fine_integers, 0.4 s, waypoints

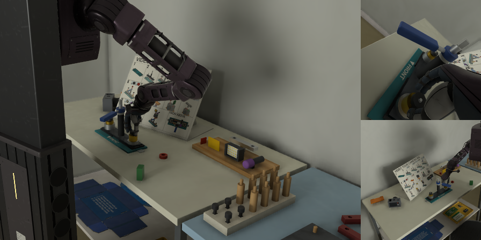R 330 -8 66, 0 -1 -100, 33 95 -1, 33, tips 12 17 104, 20 62 106, 6 62 106, -8 34 52, -19 33 48. Base. Camera -731 -972 636, 77 54 -34, 58 -81 3
33020,-772,6594,-5191,-30953,93,3298,1208,1656,10446,1988,6215,10561,566,6214,10575,-834,3367,5212,-1855,3312,4800,0,0,0

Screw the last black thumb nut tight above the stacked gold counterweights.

33397,-1027,6581,5503,-30922,214,3287,1199,1659,10446,1981,6201,10565,567,6203,10587,-833,3365,5518,-1761,3308,4938,7,-2,0
